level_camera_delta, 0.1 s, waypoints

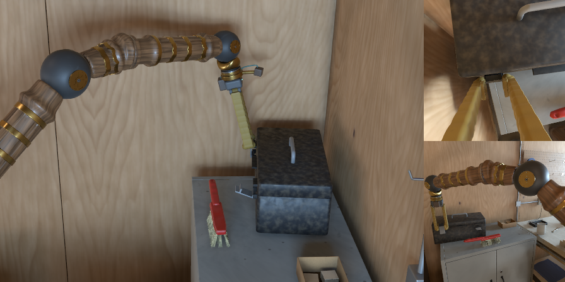R 134 940 2070, 26 97 -1, -5 0 -100, 35. Camera 1089, 1 42 91, 100 -2 0

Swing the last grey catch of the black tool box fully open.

R480515502500498501465
